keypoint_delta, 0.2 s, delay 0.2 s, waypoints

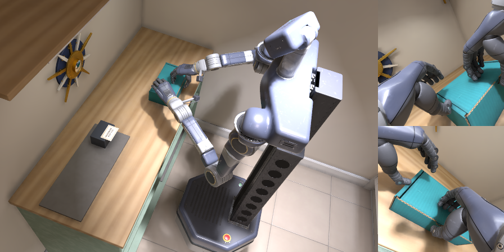R 117 1153 1171, -13 99 4, -94 -14 30, 48, tips 15 15 124, 22 78 125, 4 78 126, -12 79 122, -28 81 109. L 36 1131 1095, -22 73 65, 51 65 -56, 53, tips 17 -13 121, 21 -82 126, 4 -82 126, -12 -82 122, -28 -85 110. Base. Camera 1234, 11 78 61, 99 -14 0

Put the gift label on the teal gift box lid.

R491464536514500505502503497t500499500i500500499m500501500r500500500l500500500 L483452457503508492494496504t499504502i500498500m500498500r500498500l500499500 B500500500
